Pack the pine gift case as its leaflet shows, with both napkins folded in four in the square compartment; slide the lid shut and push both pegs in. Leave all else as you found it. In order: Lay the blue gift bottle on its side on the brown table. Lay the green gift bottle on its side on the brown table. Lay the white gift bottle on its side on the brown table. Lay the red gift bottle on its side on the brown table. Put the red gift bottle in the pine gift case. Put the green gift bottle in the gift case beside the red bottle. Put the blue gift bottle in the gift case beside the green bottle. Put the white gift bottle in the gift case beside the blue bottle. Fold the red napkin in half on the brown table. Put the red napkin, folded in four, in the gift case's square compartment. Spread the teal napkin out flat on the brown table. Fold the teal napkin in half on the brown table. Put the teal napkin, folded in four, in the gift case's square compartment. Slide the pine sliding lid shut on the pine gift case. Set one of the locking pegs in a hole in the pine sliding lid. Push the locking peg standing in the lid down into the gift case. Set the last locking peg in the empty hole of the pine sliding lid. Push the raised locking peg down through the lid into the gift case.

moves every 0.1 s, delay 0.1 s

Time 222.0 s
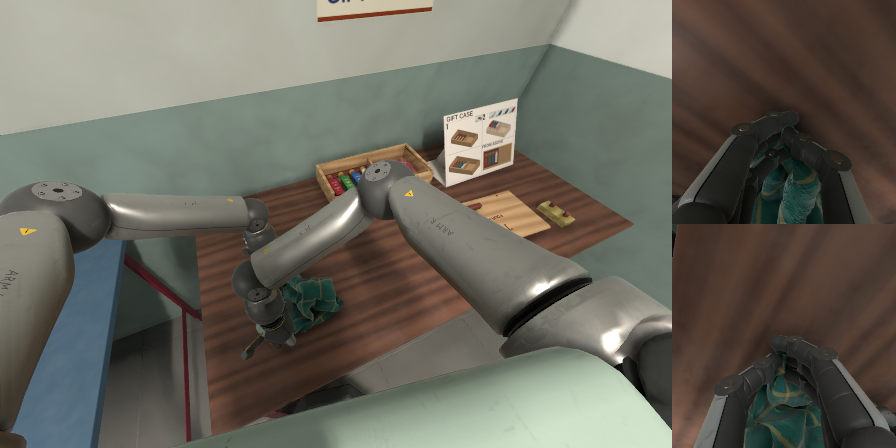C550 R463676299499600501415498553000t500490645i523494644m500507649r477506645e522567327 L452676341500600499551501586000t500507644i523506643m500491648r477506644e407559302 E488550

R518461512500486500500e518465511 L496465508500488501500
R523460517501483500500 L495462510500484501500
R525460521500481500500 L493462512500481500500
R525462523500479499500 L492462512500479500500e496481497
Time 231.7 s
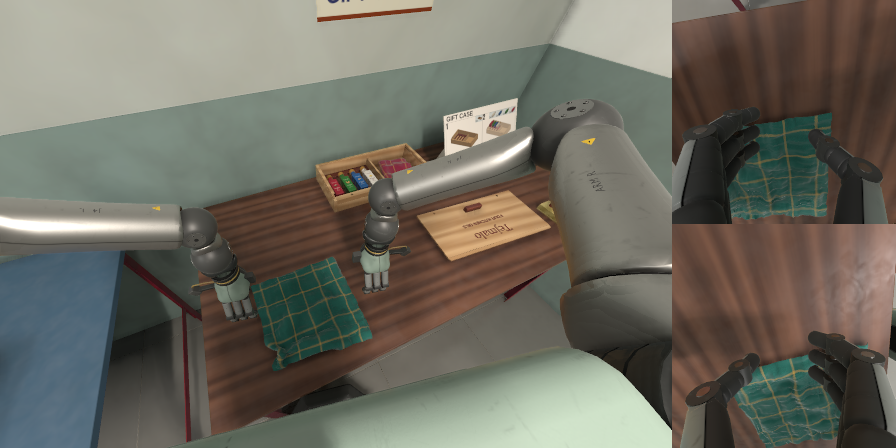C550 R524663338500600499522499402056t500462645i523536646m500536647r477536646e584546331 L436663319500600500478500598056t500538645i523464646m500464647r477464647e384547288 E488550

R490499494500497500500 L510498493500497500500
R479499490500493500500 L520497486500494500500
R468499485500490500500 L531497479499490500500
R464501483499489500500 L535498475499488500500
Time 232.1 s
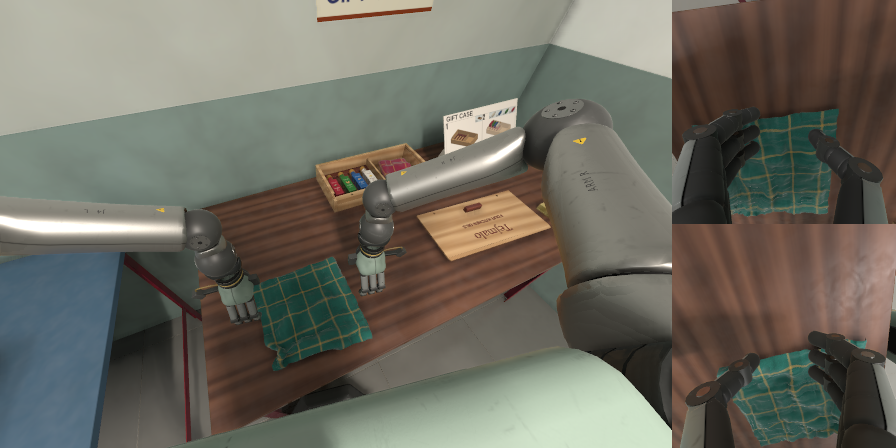C550 R521662337500600499525499403056t500462645i523536646m500536647r477536646e580547332 L439662317500600500475500597056t500538645i523464646m500464647r477464647e386548290 E488550

R470510486499491500500 L531508478499490500500
R481519490500494500500 L521518485499494500500
R492521496500497500500 L510521493500497500500
R498518498 L503517497
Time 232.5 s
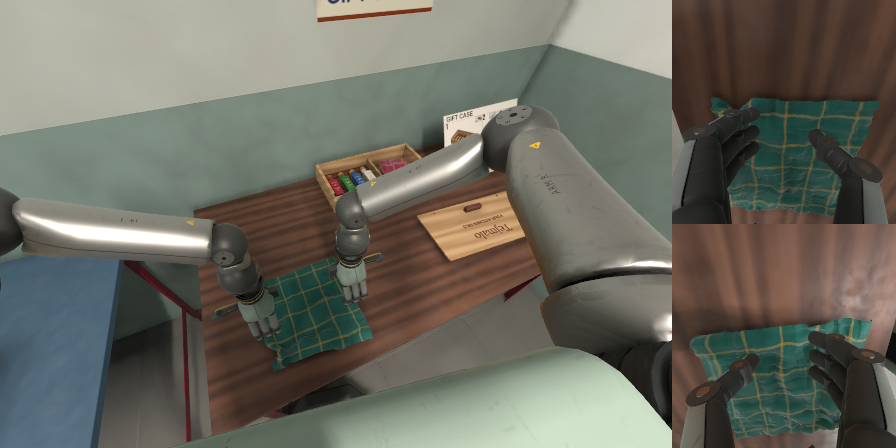C550 R507667331501600498539498408056t500462645i523536646m500536647r477536646e568551335 L453666308500600498461502592056t500538645i523464646m500464647r477464647e393553295 E488550

R500509499 L500510498
hold
R500499499
hold
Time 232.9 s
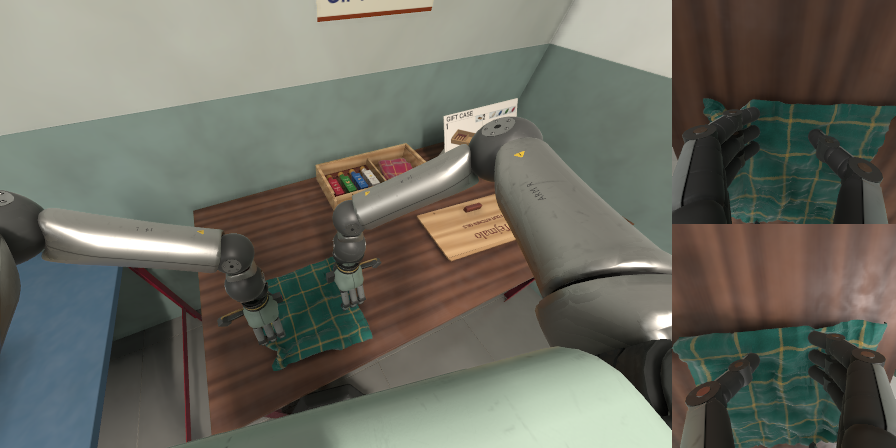C550 R506672330501600498540498408056t500462645i523536646m500536647r477536646e566554335 L453671307500600499460501592056t500538645i523464646m500464647r477464647e394557295 E488550

hold
hold
R501499500 L501499500
hold
L500499500
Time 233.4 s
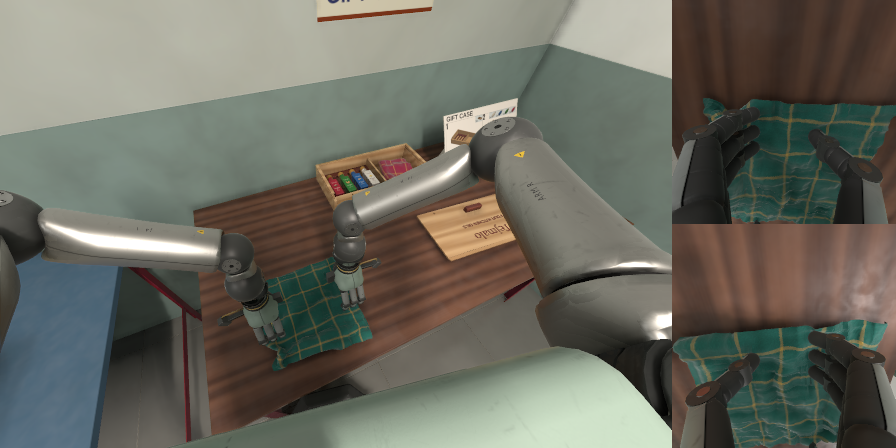C550 R506672330500600498540498408056t500462645i523536646m500536647r477536646e566554335 L453671307501600499460501592056t500538645i523464646m500464647r477464647e394557296 E488550

R500499500
hold
R500499499
R500502498e495499501 L500502499e502500501
R500508498 L500508499499500500500e503503502
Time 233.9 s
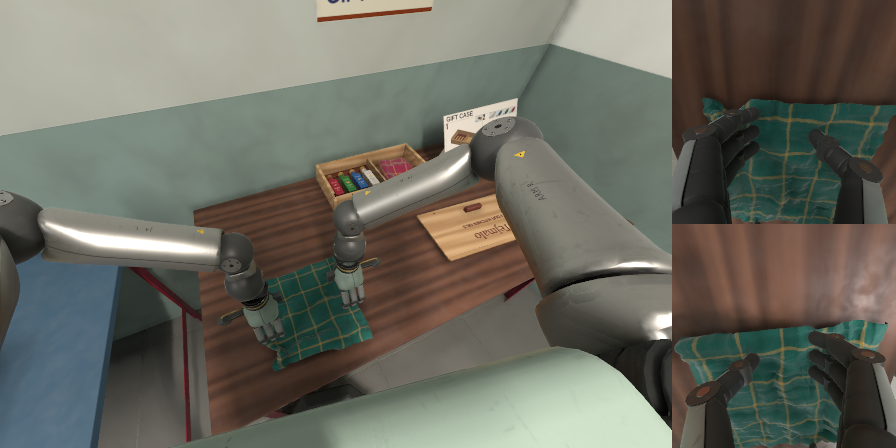C550 R506672331500600498540498408056t500462645i523536646m500536647r477536646e566554335 L453671308500600499460501592056t500538645i523464646m500464647r477464647e394557296 E488550

R500512499 L500512499e502508501
R500513499 L500513498e503509501
R500511499 L500511499
R500509499 L500509499
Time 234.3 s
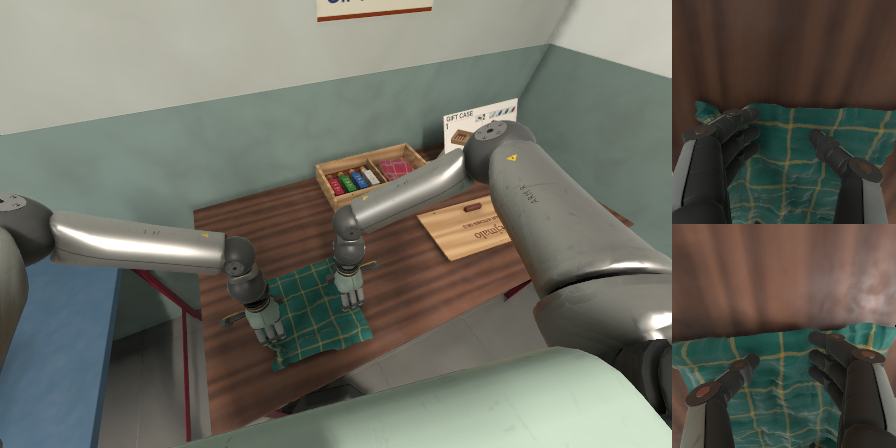C550 R506676331501600498540498408056t500462645i523536646m500536647r477536646e564556335 L453675307501600498460502592056t500538645i523464646m500464647r477464647e395559296 E488550

R500506499 L501506498
R500503499e501509499 L501503499
R500501499e502508499
hold
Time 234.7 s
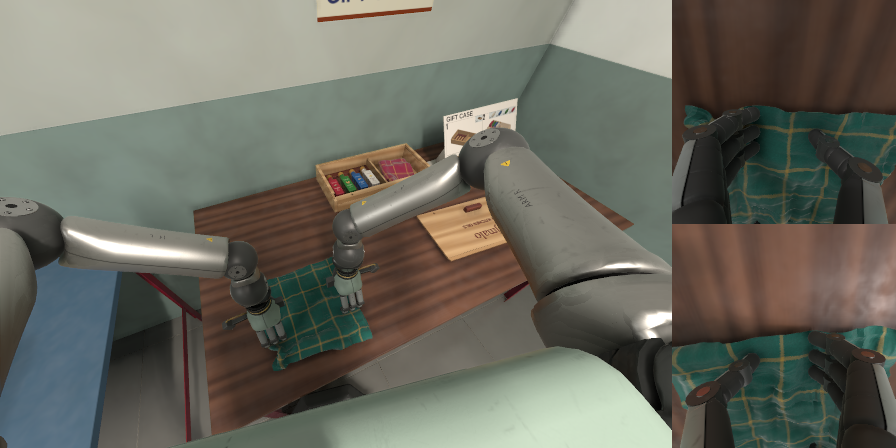C550 R506679331501600498540498408056t500462645i523536646m500536647r477536646e564559335 L453678308500600498460502592056t500538645i523464646m500464647r477464647e396561296 E488550

R501501499500500499500 L500501500
hold
hold
Rt500503500i500497500m500497500r500497500 L501501499t500497500i500503500m500504500r500504500
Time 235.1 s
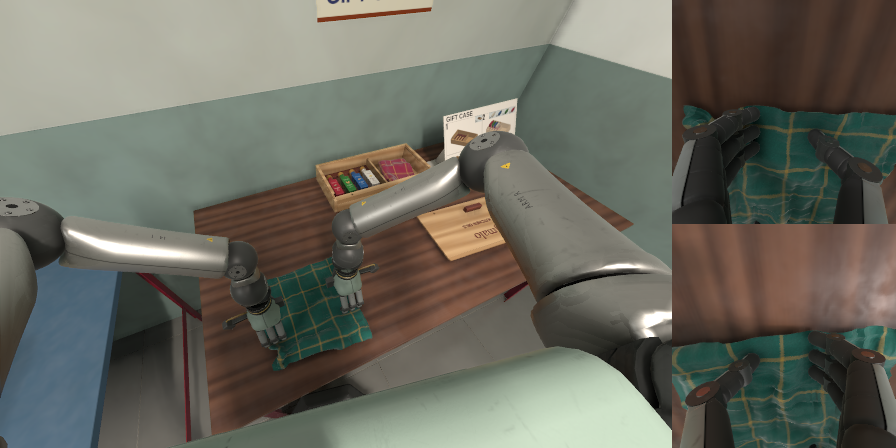C550 R506679331501600499540499408056t500462645i523536646m500536647r477536646e564560335 L453678308500600498460502592055t500537645i523464646m500464647r477464647e396561297 E488550

R502502500t500505500i500495500m500495500r500495500 L502502499t500495500i500505500m500505500r500505500
R501502499 L501502499m500505500r500505500
Rt500505500i500495500m500495500r500495500 Li500505500m500505500r500505500
Rt500505500i500495500m500495500r500495500 Lt500495500i500505500m500506500r500505500
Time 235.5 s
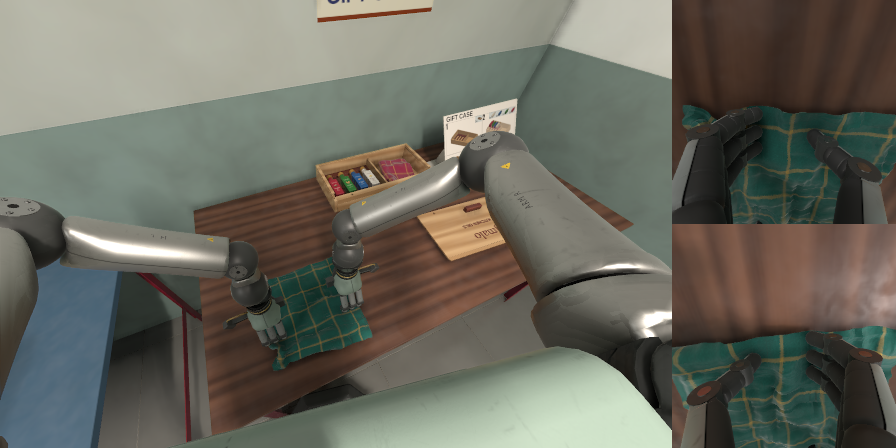C550 R506679331501600499540499408050t500465645i523532646m500533647r477532646e564560335 L453678308500600499460501592050t500536645i523468646m500467647r477468647e396562297 E488550

Ri500495500m500495500r500495500 Li500505500r500505500
R501502498t500505500i500495500m500495500r500495500 Li500505500m500506500r500506500
Rt500505500i500495500m500495500r500495500 Lt500495500i500505500m500506500r500506500
Ri500495500m500495500r500495500 Li500505500m500506500r500505500
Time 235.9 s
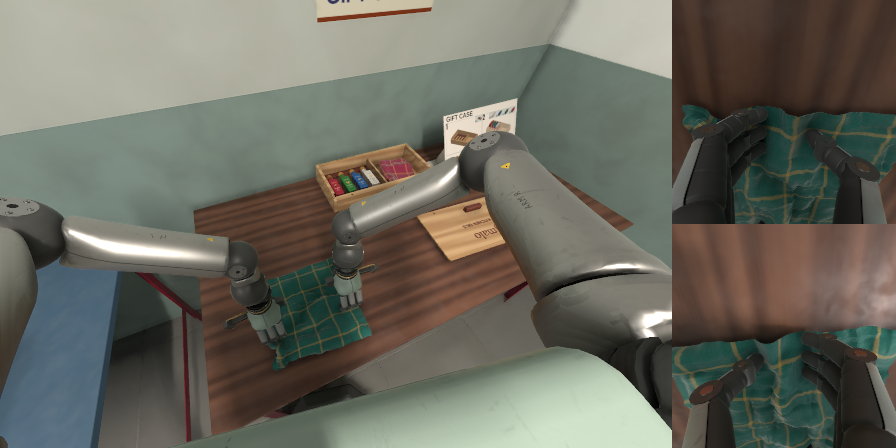C550 R506679331501600499540499408042t500468645i523527646m500527647r477527646e564560335 L453678308500600499460501592044t500535645i523473646m500473647r477473647e396561297 E488550

Rt500505500i500495500m500495500r500495500 Lt500495500i500505500m500506500r500506500
Ri500496500m500495500r500495500 Lt500495500i500505500m500506500r500506500
Rt500505500i500496500m500495500r500495500 Li500505500m500506500r500506500
Ri500496500m500495500r500495500 Lt500495500i500505500m500506500r500506500
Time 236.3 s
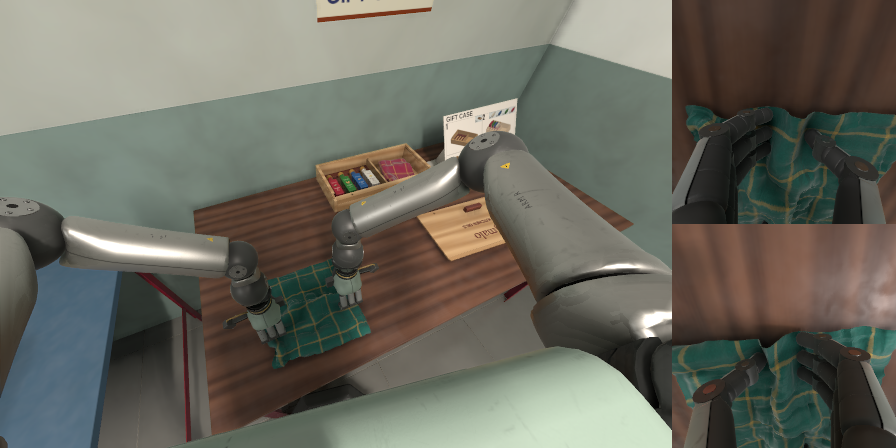C550 R506679331501600499540499408033t500471645i523522646m500522647r477521646e564560335 L453678308500600499460501592036t500533645i523479646m500480647r477480647e396561297 E488550

Rt500505500i500496500m500495500r500495500 L500502497t500495500i500505500m500506500r500506500
Ri500496500m500495500r500495500 Lt500495500i500505500m500506500r500506500
Rt500504500i500496500m500495500r500495500 Lt500495500i500505500m500506500r500506500
Rt500504500i500496500m500495500r500495500 Lt500495500i500505500m500506500r500506500
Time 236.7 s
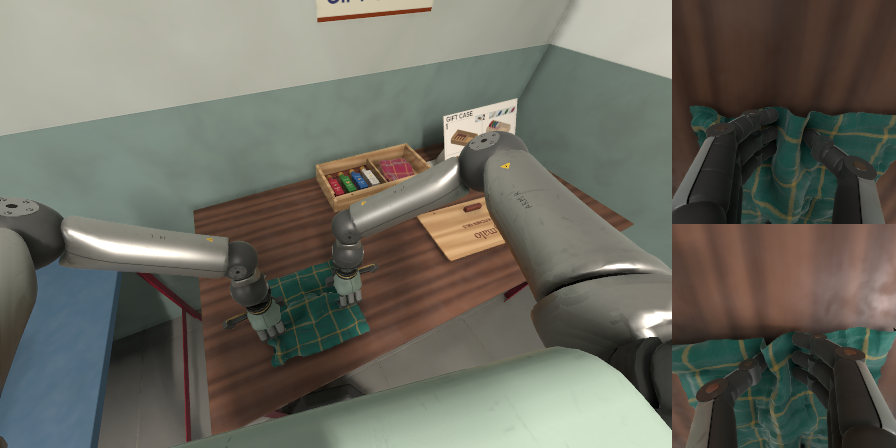C550 R506679331501600499540499408024t500475645i523518646m500516647r477515646e564560335 L453678308500600499460501592027t500531645i523485646m500486647r477486647e396561297 E488550

Rt500504500i500496500m500495500r500495500 Lt500495500i500505500m500506500r500506500
Rt500504500i500496500m500495500r500495500 Lt500494500i500505500m500506500r500506500
Rt500504500i500496500m500495500r500495500 Li500505500m500506500r500506500
Ri500496500m500495500r500495500 Lt500494500i500505500m500506500r500506500
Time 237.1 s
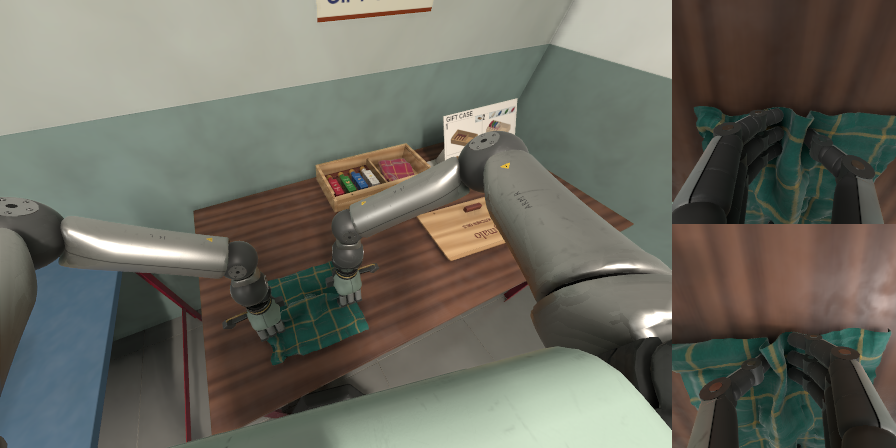C550 R506679331501600499540499408014t500478644i523513646m500510647r477510647e564560335 L453678308500600499460501592019t500530645i523491647m500493647r477493647e396561297 E488550

Rt500504500i500496500m500495500r500495500 Lt500494500i500505500m500505500r500505500
Rt500503501i500496501m500495500r500495500 Lt500494499i500505500
Rt500503501i500496501m500495500r500495500 Lt500493499i500505500
Rt500504501i500496500m500495500r500496500
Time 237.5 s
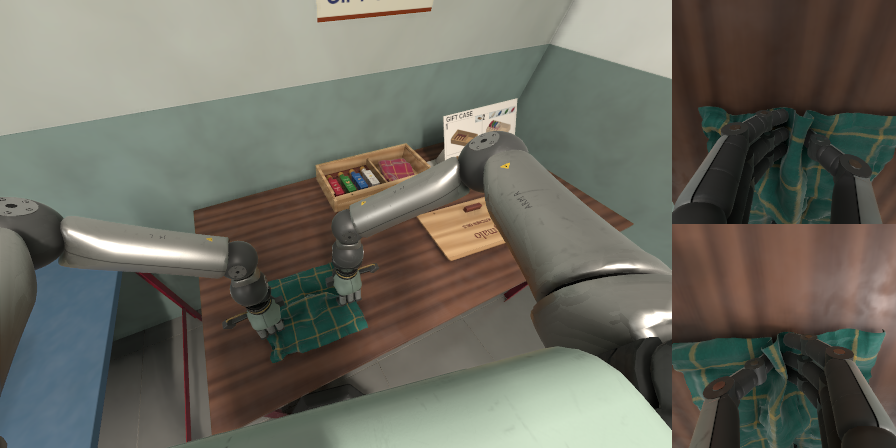C550 R506679331501600499540499408005t500482644i523508646m500505647r477504647e564560335 L453678308500600499460501592010t500527646i523496647m500499647r477499647e396561297 E488550

Rt500504500i500495500 Lt500494500
Rt500505500i500495500 Lt500495500
Rt500501500i500499500 Lt500495500
Rt500506498i500498499m500495498r500497499 Lt500494500
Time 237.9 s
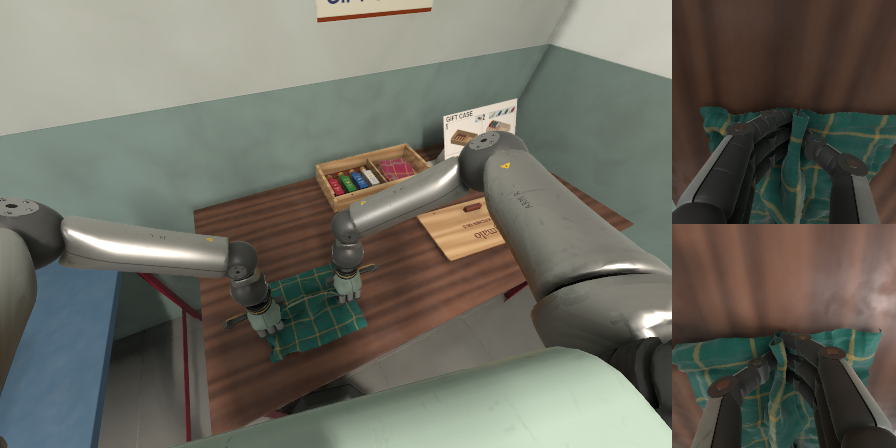C550 R506679331501600499540499408000t500484645i523503647m500502647r477500647e564560335 L453678308500600499460501592005t500523645i523500647m500500647r477500647e396561297 E488550

Rt500511495i500496497m500492496r500494497
Rt500514494i500495497m500491496r500493497 Lt500494500
Lt500494500
Lt500494500
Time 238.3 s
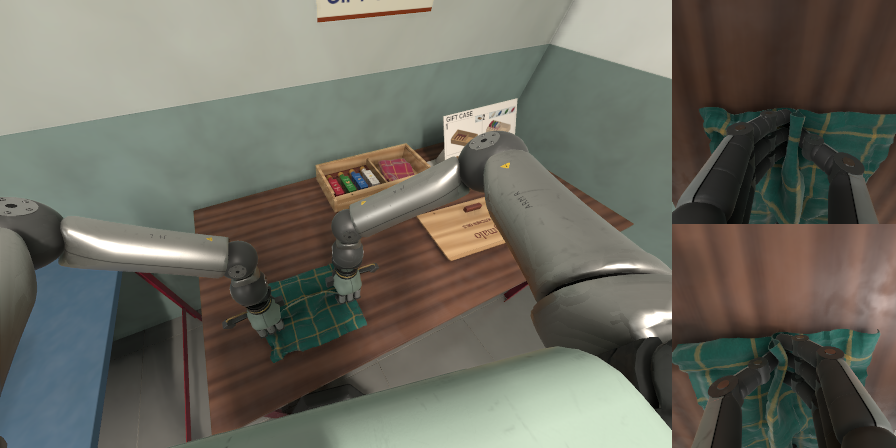C550 R506679331501600499540499408000t500485645i523499645m500503647r477496645e564560335 L453678308500600499460501592002t500520645i523500647m500500647r477500647e396561297 E488550

Rr500498499 Lt500493500
Lt500493499
Lt500492499
Lt500492499
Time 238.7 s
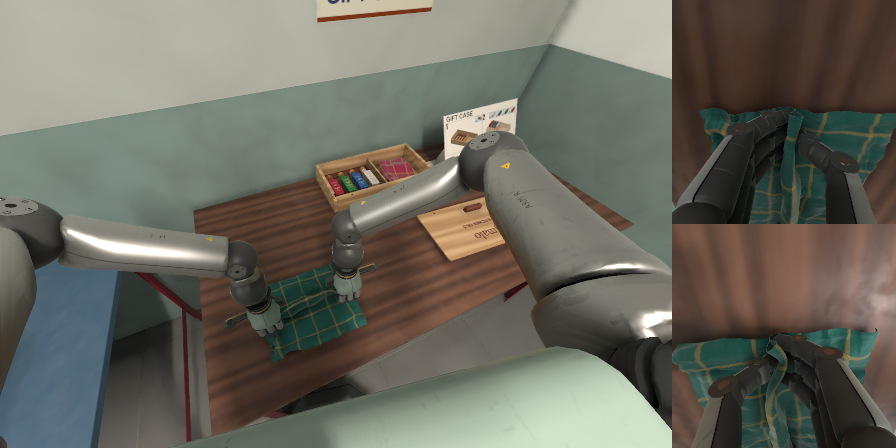C550 R506679331501600499540499408000t500485645i523498644m500503647r477495644e564560335 L453678308500600499460501592000t500516646i523500647m500499648r477500647e396561297 E488550

hold
Lt500492499m500502499
Lt500491499
hold
Lt500493497i500502499m500505498r500502499
Lt500488495i500504498m500508497r500504498
Lt500484492i500506497m500510495r500506496
Lt500483492i500506497m500511495r500506497
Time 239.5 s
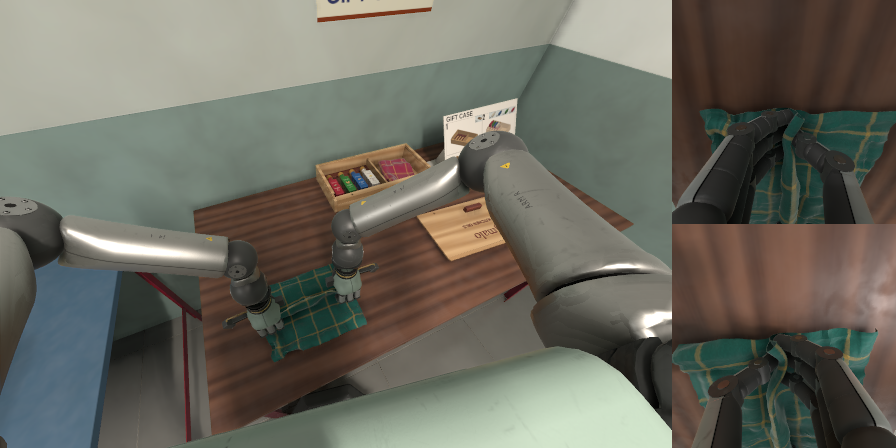C550 R506679331501600499540499408000t500485645i523498644m500503647r477495644e564560335 L453678308500600499460501592000t500513647i523502646m500496648r477502646e396561297 E488550

hold
R501502498 Li500502499
R501498498 L501499497
R501492498 L500493497
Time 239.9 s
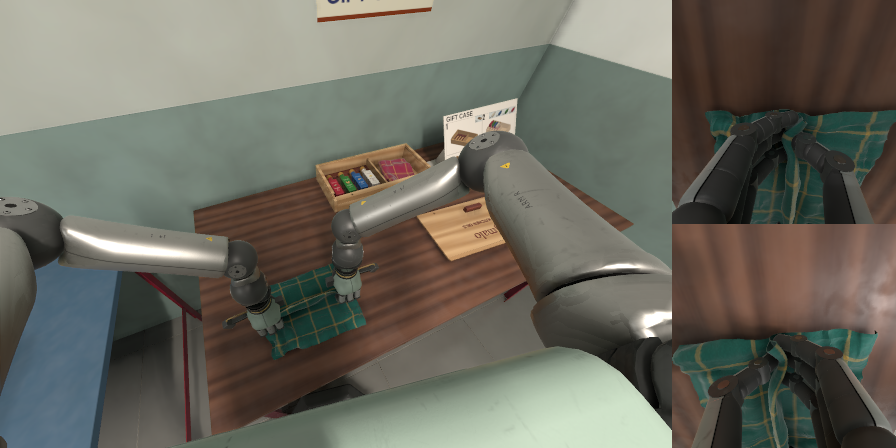C550 R506679331501600499540498408000t500485645i523498644m500503647r477495644e564560335 L453678308500600499460501592000t500512646i523506643m500495648r477506644e396561297 E488550

R501485498 L500485499
R500480499 L500479499
R500481498 L500481498
R501485499 L500485499
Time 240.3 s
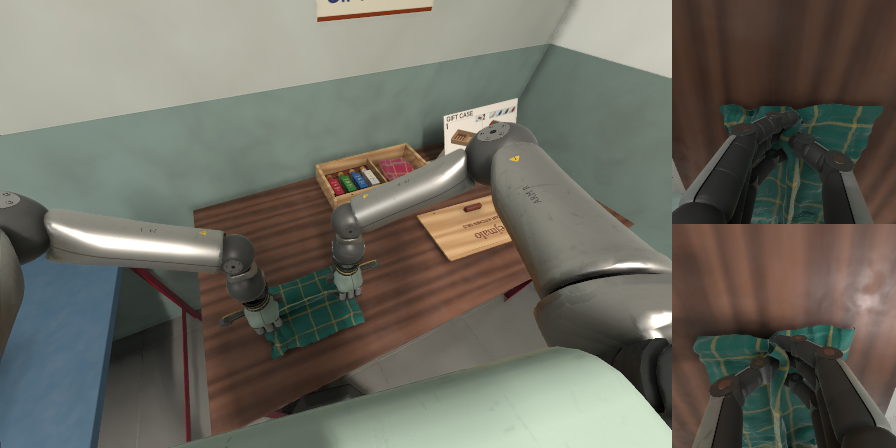C550 R506673330501600499540498408000t500487644i523498644m500504648r477494644e565557335 L453671308501600498460502592000t500510646i523506643m500495648r477506644e394558296 E488550

R501492499 L500492499
hold
hold
hold
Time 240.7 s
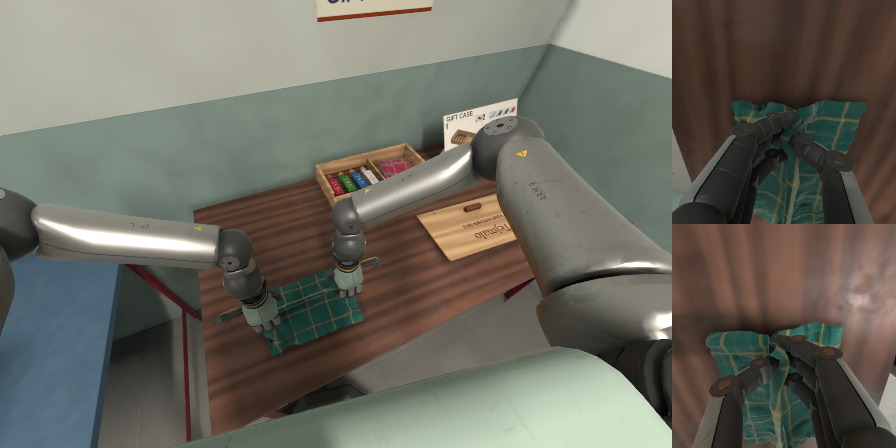C550 R506670330501600498540498408000t500487644i523498644m500504648r477494644e566554335 L453669307501600498460502592000t500510646i523506643m500495648r477506644e394555295 E488550

R500499499
hold
L501500498
hold
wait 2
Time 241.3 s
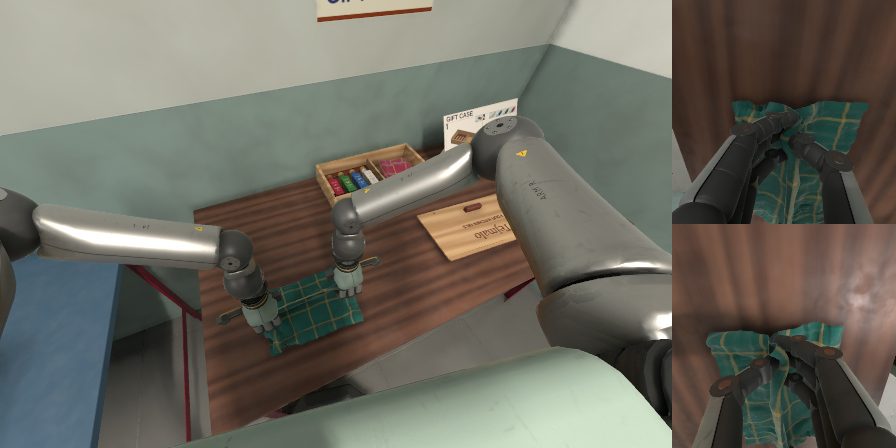C550 R506670330501600498540498408000t500487644i523498644m500504648r477494644e566554335 L453669307501600498460502592000t500510646i523506643m500495648r477506644e394555296 E488550

hold
R501491499 L500491499
R501480499501500501500 L499481499501500500500
R501470499 L499471500
R502464499 L499464499501500500500e495473496
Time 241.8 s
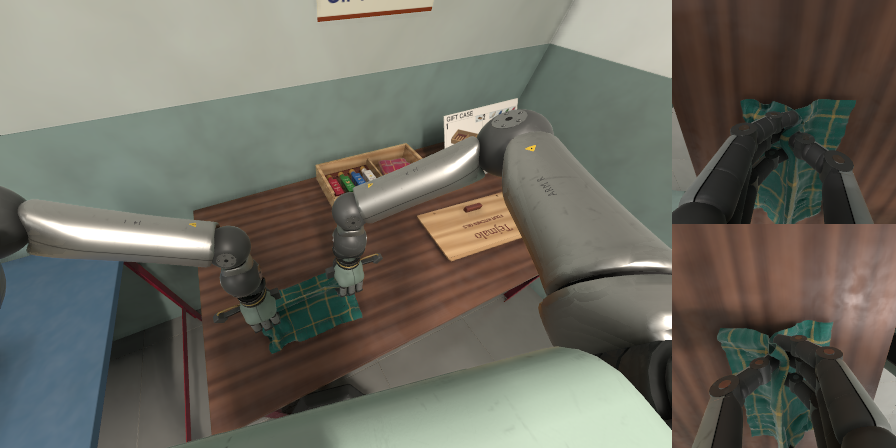C550 R506664330500600499540499408000t500487644i523498644m500504648r477494644e568551335 L453664307501600499460502592000t500510646i523506643m500495648r477506644e393553295 E488550

R502461498 L499461497
R503461494501501500500e507474496 L500462495501501500500
R504463489501502500500e510475496 L501463492501502500500
R504467486500503500500e510481496 L500466490500503500500
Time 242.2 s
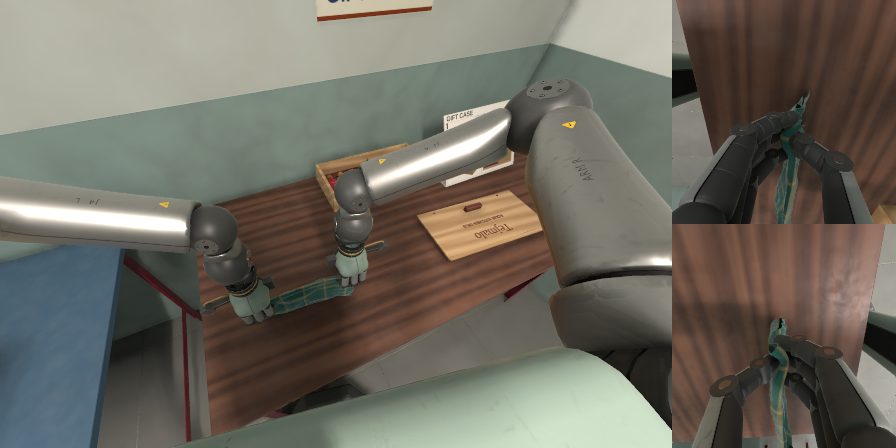C550 R507647329500600500539500408000t500487644i523498644m500504648r477495644e572541334 L453647306501600500461500592000t500510646i523506643m500495648r477506644e390541293 E488550

R502483490498503499500e504491499 L498485497498503500500
R499500499497502499500e497502501 L496507507496502499500
R496516510496501498500 L494521515496501499500
R494525517496501498500 L492526518496501499500
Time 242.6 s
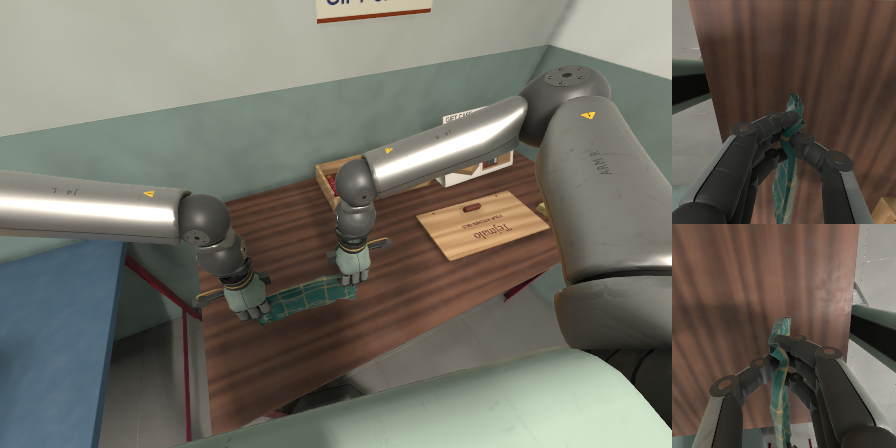C550 R507643327501600498536498407000t500487644i523498644m500504648r477495644e573537334 L452644307502600497465504593000t500510646i523506643m500495648r477505644e389537292 E488550

R493527519496501499500 L492527519496500498500
R493527519496500499500 L493526519496500498500
R493526520495500498500 L492525519495500498500
R492525522494500498500 L492524521495500498500
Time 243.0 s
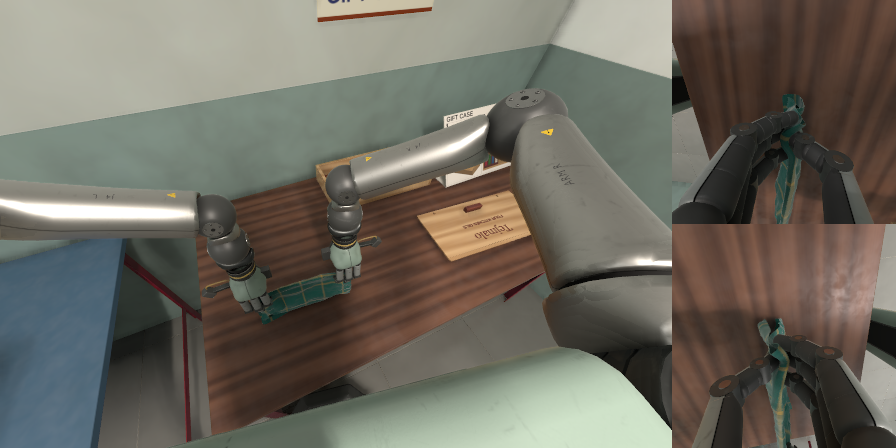C550 R504655335503599490535490407000t500487644i523498644m500504648r477495644e567544335 L449656315504599490465511593000t500510646i523506643m500495648r477505644e390545293 E488550

R491523524494500498500 L491523523494500498500
R491523526494500498500 L491523524494500498500
R492522526494500498500 L491521524494500498500
R492520526494500498500 L491519524494500498500
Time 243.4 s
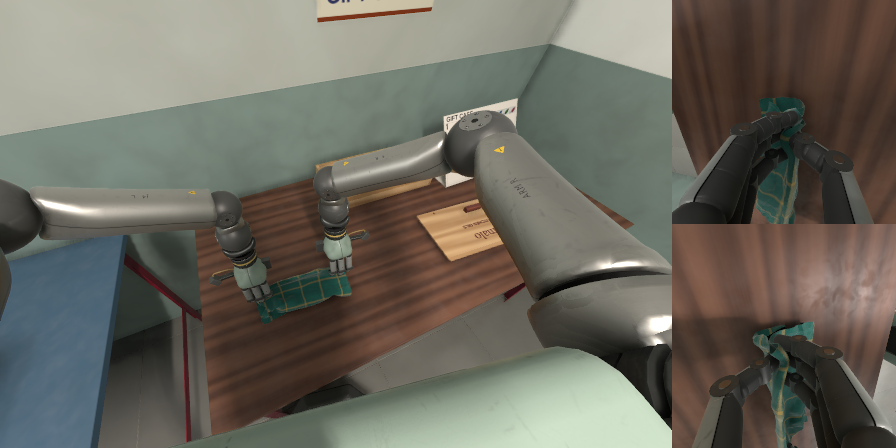C550 R501664344506598482534480408000t500487644i523498644m500504648r477495644e556552336 L445665324507598482466520592000t500510646i523506643m500495648r477505644e395552296 E488550

R492517525495500497500 L491516524495500498500
R493516525496500497500 L491515523495500498500
R494515525496500498500 L491513523496499498500
R495514525496501498500e442530476 L491512523497499499500
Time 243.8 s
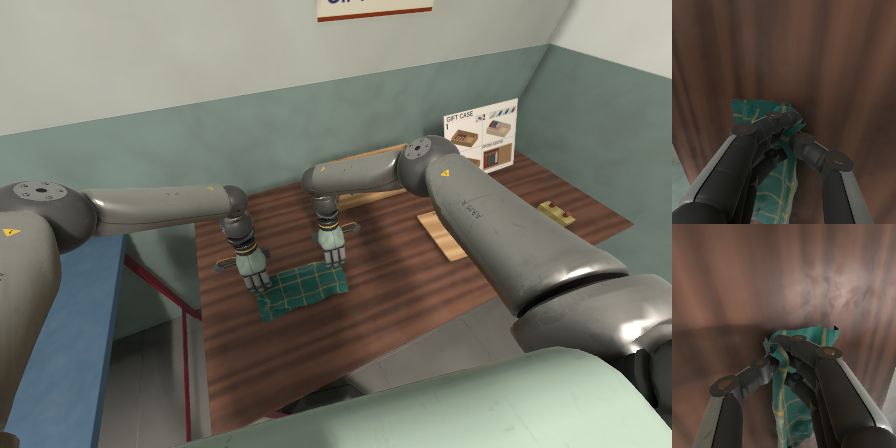C550 R497673356511595472534470411000t500487644i523498644m500504648r477495644e538561333 L441673336511595472467530590000t500510646i523506643m500495648r477505644e404559301 E488550

R496509520498501498500e445537471 L492510519497500500500
R496501511500500500500e466531477 L494506513498500500500
R499499502m500489495e486517488 L497503507499500500500
L499501502
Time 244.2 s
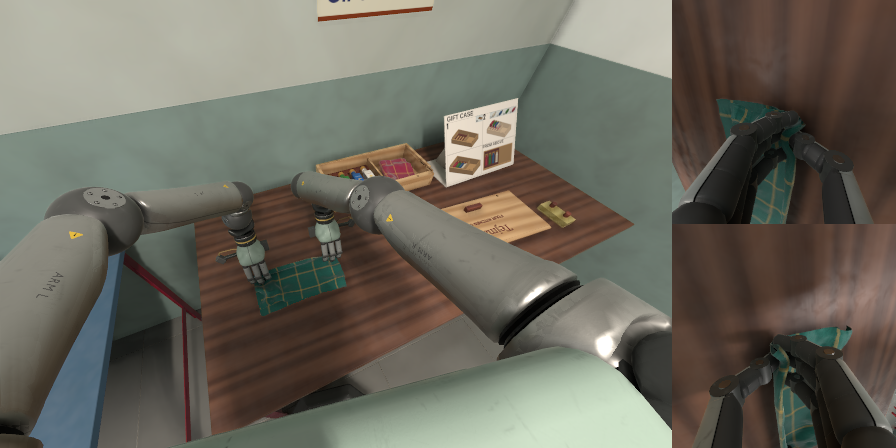C550 R494676363511594468533466412000t500487644i523498644m500504648r477495645e518574323 L438677344512594468467534588000t500510646i523506643m500494648r477504645e416565305 E488550

hold
hold
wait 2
Rt500509496i500502501m500492496r500501500 Lt500489495i500497501m500510496r500499500
Rt500499499i500513503m500505499r500514502 Lt500501498i500485503m500497498r500487502
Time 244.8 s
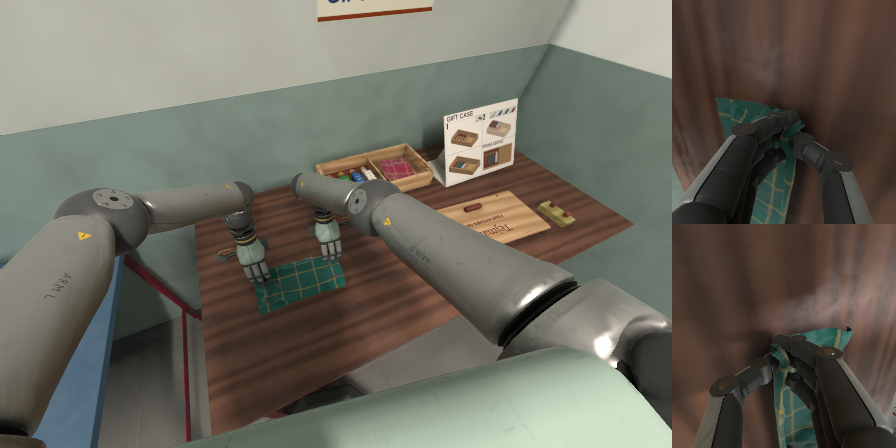C550 R493676363511594469533467412000t500487644i523498644m500504648r477496645e517575322 L438677344512594468467534588000t500510645i523506643m500494648r477504645e418565305 E488550

R502499497t500487501i500521503m500517499r500525502 L500501499t500515500i500478503m500487498r500475502
Rt500483501i500523502m500523499r500528501 Lt500520500i500475502m500481499r500472501
Rt500484501i500517500 Lt500523501m500481499r500479500
Rt500491500i500513500r500512500 L501500498t500523502i500485501m500488500
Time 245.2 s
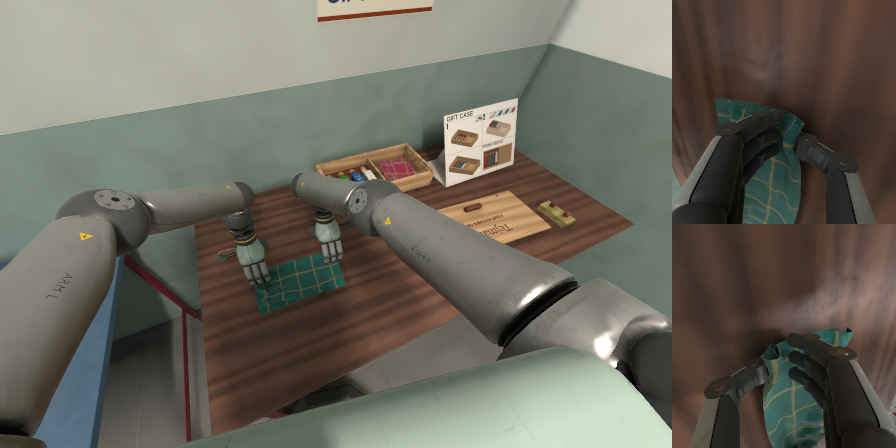C550 R494676363511594469533467412020t500479645i523515647m500517647r477516647e517575322 L438677344512594468467534588012t500514643i523487646m500484647r477484647e418566305 E488550

Lt500522502i500491500
R501498499t500497500 L500500500t500521502i500494500
R500492501e502492503 L499495502t500520502r500499500
R499484503e502485506 L498487504t500519502
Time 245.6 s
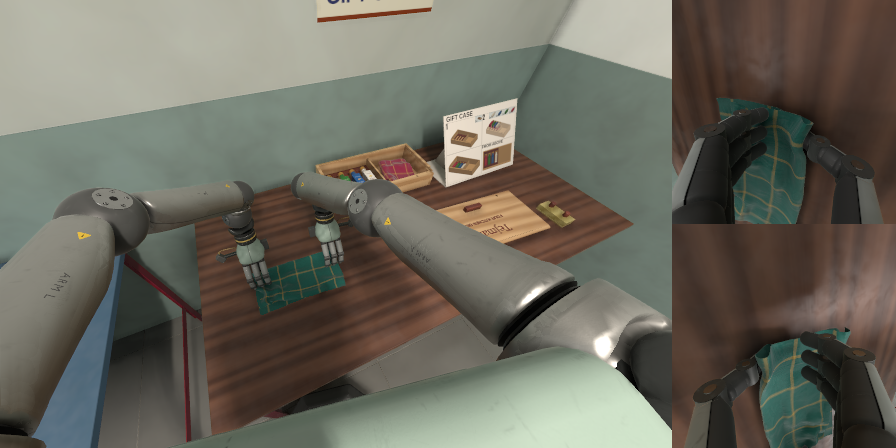C550 R493676364511594469533467412039t500471645i523527647m500528647r477527647e517575323 L438676345512594468467534588035t500526642i523473647m500473647r477473646e417565306 E488550

R498474505500499500500e502479505 L497477505t500514502
R496469504501497501500t500498500i500502500m500502500r500502500e503472508 L496468504t500499501
R493472498502488503500t500495500i500506500m500505500r500506500e504471508 L492464494503501500500t500490501
R489480490502480505500t500492500i500509500m500509500r500509500e505473506 L488463481505502501500t500488500e456471485
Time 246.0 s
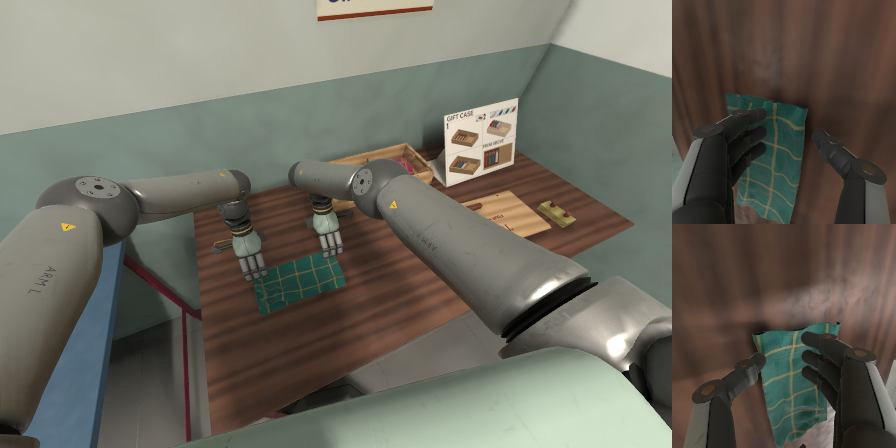C550 R492667366511595469535467412041t500470645i523528647m500528647r477528647e519564325 L436668347512594468467534588052t500542645i523472647m500473647r477472646e416559305 E488550

R486489485502475506500t500489500i500511500m500511500r500511500e505483504 L485465470507503502500e449472477
R486495482503473506500m500508500e508491504 L483467463508503503500
R488498481503472506500e508492505 L483469459508503502500t500497500
R488498483503473506500e507493502 L484470459508504502500
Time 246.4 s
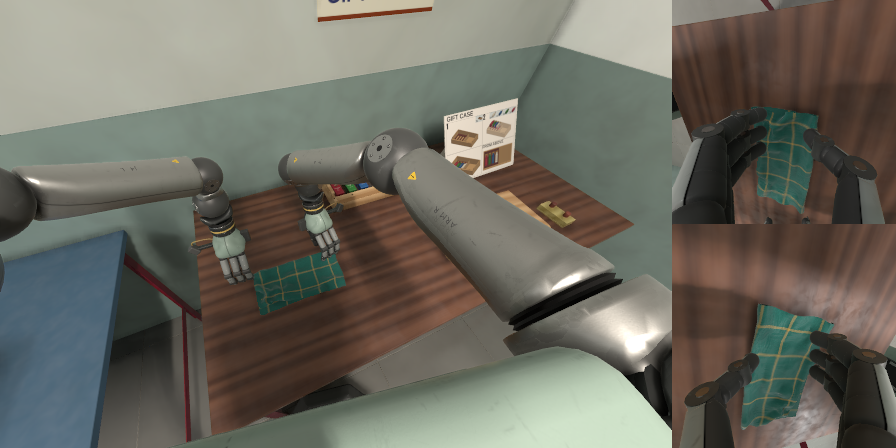C550 R487662361514596477565474429061t500460645i523539647m500539647r477539647e524555329 L430653336508597478469524592041t500531645i523472647m500473647r477472646e394546295 E488550

R488499483503473506500e506495501 L485471459508504502500
R488499482503473506500 L485471460508504503500
R488498482503473507500 L484471459507504503500
R488499483502473507500 L484471460507503502500
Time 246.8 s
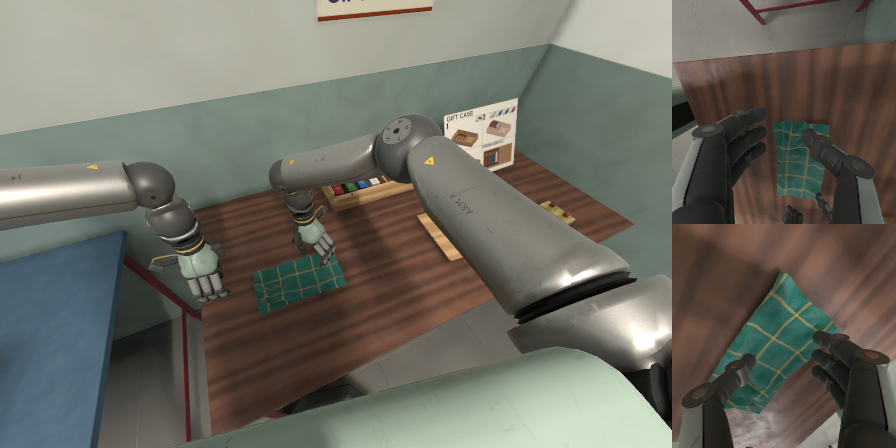C550 R481662355513598487590483461064t500458645i523540647m500540647r477540647e528550330 L423641319504599490474510596039t500530645i523472647m500473647r477472646e375537277 E488550

R488499483502473506500 L487476466506503502500
R488499482503473506500 L491482475505502502500
R489499483503473507500 L496490487502501501500
R490499485503474506500
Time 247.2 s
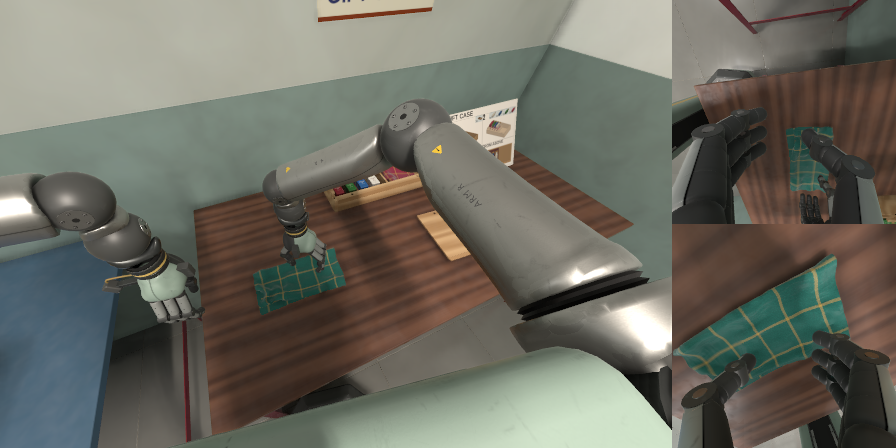C550 R475661348508600495600492500064t500458645i523541647m500540647r477540647e529546331 L417631305501600500478500598039t500530645i523472647m500473647r477472646e365533260 E488550

R491500487502478505500
R493500489501484504500
R497499493501491503500
hold
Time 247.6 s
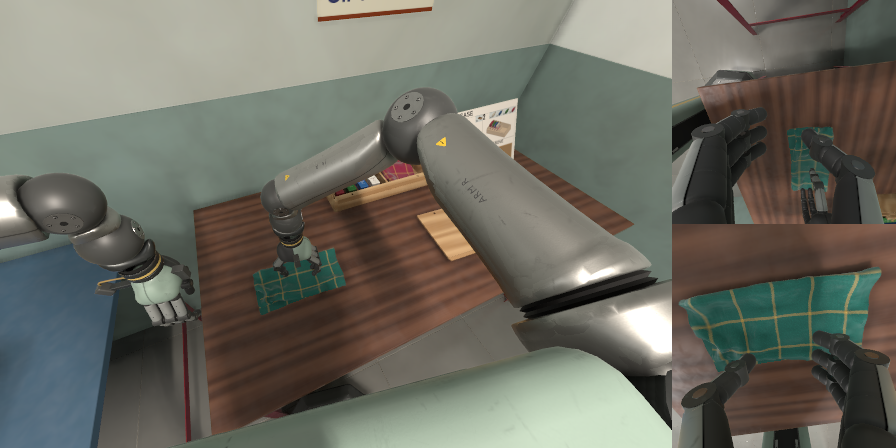C550 R471662342501600499595499533064t500458645i523541647m500540647r477540647e529542331 L416630304500600500478500598039t500530645i523472647m500473647r477472646e365533259 E488550

R501499499500500500500
hold
hold
hold
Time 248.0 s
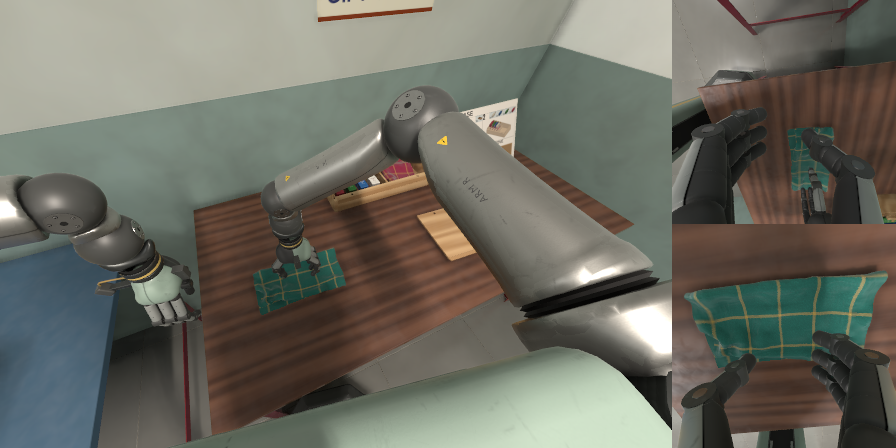C550 R470662342501600500594499535064t500458645i523541647m500540647r477540647e529542331 L416630304500600500478500598039t500530645i523472647m500473647r477472646e365533259 E488550

hold
R502499499
L502498499
R502499499
hold
R501499499
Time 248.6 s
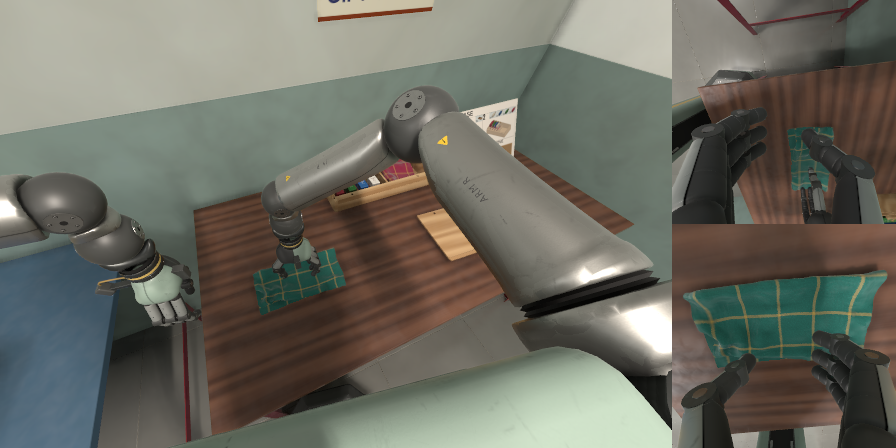C550 R471662342501600500594499535064t500458645i523541647m500540647r477540647e529542331 L416630304500600500478500598039t500530645i523472647m500473647r477472646e365533259 E488550

hold
R500502500
R500507500
R499513501500501500500e498518501
R498517503501502500500e497524501
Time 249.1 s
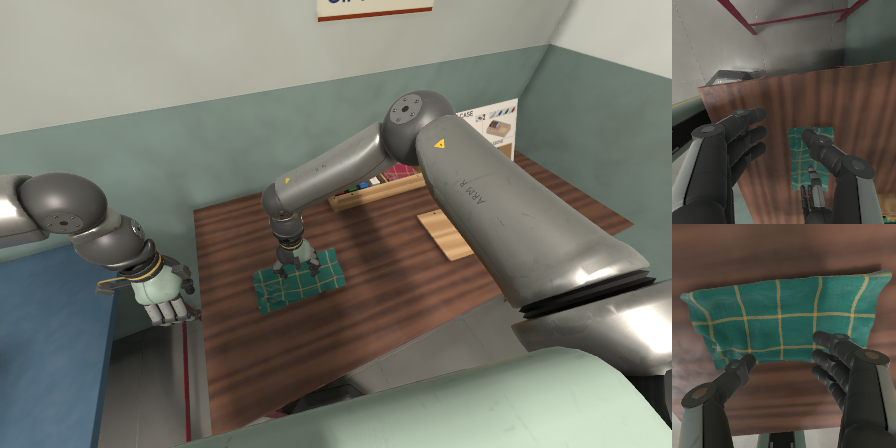C550 R470664342501600500594499535064t500458645i523541647m500540647r477540647e529543331 L416630304500600500478500598039t500530645i523472647m500473647r477472646e365533259 E488550

R499518503501502499500
R499516502501502499500
R499510500
R500503499
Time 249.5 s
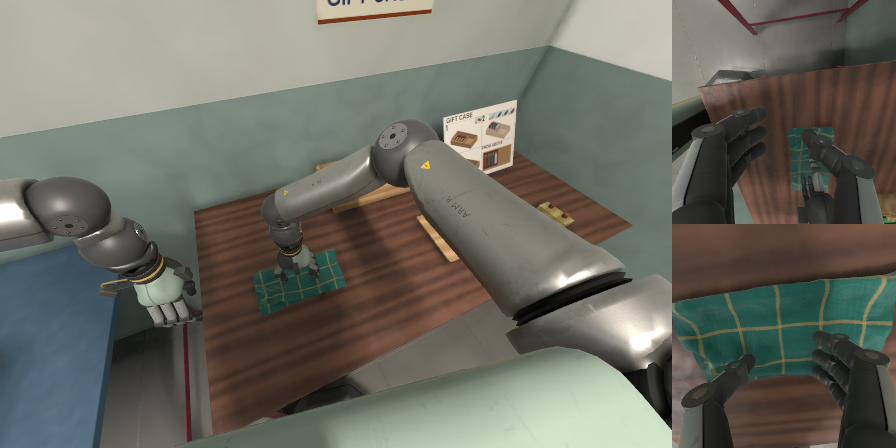C550 R469672343502600500595498532064t500458645i523541647m500540647r477540647e526553330 L417631304500600500478500598039t500530645i523472647m500473647r477472646e365534259 E488550

hold
hold
R502505500
R502511500500500501500 L501499500
